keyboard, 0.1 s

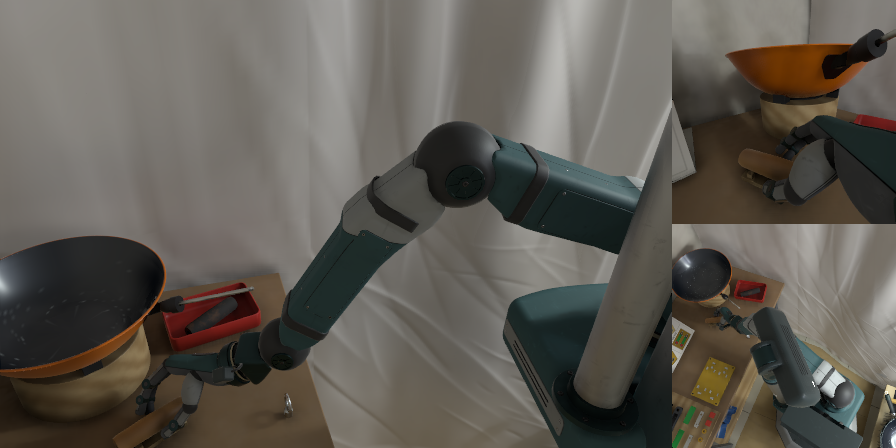R -268 663 511, -52 71 -47, -74 -10 66, 40, tips 15 19 124, 24 75 126, 6 74 126. Base. Camera 1468, 0 52 85, 100 -1 0

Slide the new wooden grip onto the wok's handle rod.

> x7 thumb 0 5 0 index -1 -7 0 middle 0 -6 0
